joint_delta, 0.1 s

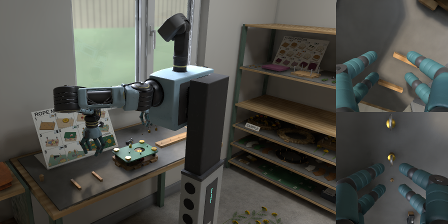R joints 54 53 -70 88 -111 79 44, 491 -297 80, 0 0 -100, -98 19 0, 20, tips 19 -18 131, 19 18 131, -19 18 131, -19 -18 131. L joints 99 62 -124 123 -102 65 -102, 378 238 125, 1 0 -100, -96 -27 0, 41, tips 19 29 131, 19 -29 131, -19 -29 131, -19 29 131. Torso joints 762. Base. Camera -686 1075 820, 56 -76 -34, -79 -61 4

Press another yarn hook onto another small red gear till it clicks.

R497497498496498495499501t500500500i500500500m500501500r500500500 L500500500500500500500499t500500500i500500500m500501500r500500500 B500500500
